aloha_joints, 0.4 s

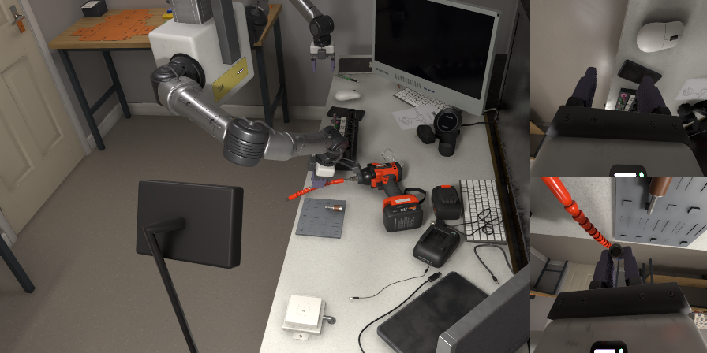R joints 88 27 -117 98 102 -70 36, 445 -111 95, -31 -1 -95, 48 -87 -14, 18. L joints 57 114 -89 137 77 -61 -45, 199 489 170, 0 0 -100, 95 32 0, 64. Torso joints 410. Base. Camera 993 -1182 1091, -45 64 -62, 86 49 -12
[1.001, 1.996, -1.549, 2.399, 1.343, -1.066, -0.784, 0.68, 1.532, 0.464, -2.036, 1.714, 1.773, -1.218, 0.634, 0.19, 0.410, 0.000, 0.000, 0.000]

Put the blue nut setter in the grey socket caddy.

[1.000, 1.995, -1.551, 2.399, 1.341, -1.064, -0.784, 0.68, 1.531, 0.443, -2.036, 1.873, 1.518, -0.996, 0.751, 0.00, 0.411, 0.000, 0.000, 0.000]
